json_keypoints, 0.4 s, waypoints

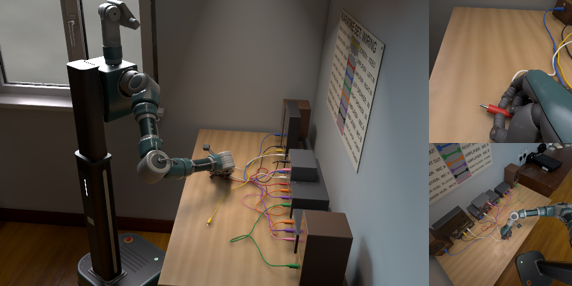R 278 -359 782, -7 49 -87, 99 15 0, 0, tips 18 35 106, 19 55 108, 7 44 72, -10 40 64, -21 39 57. Base. Camera -944 -1343 1767, 69 56 -46, 64 -77 2
{"arm": {"points": [286.4, -418.0, 886.1, 268.1, -360.1, 782.1, 287.9, -357.1, 782.2], "thumb": [17.7, 35.0, 105.9], "index": [18.7, 55.4, 107.6], "middle": [6.7, 43.7, 71.5], "ring": [-9.9, 39.7, 63.7], "little": [-21.1, 39.0, 57.1]}, "base": [0.0, 0.0, 0.000]}

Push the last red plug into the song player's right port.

{"arm": {"points": [291.9, -427.1, 947.5, 289.3, -365.5, 844.1, 309.0, -368.7, 843.6], "thumb": [18.7, 45.9, 100.6], "index": [20.6, 45.5, 101.8], "middle": [6.7, 43.7, 66.7], "ring": [-9.8, 39.7, 59.0], "little": [-20.6, 39.7, 54.3]}, "base": [0.0, -0.1, 0.000]}
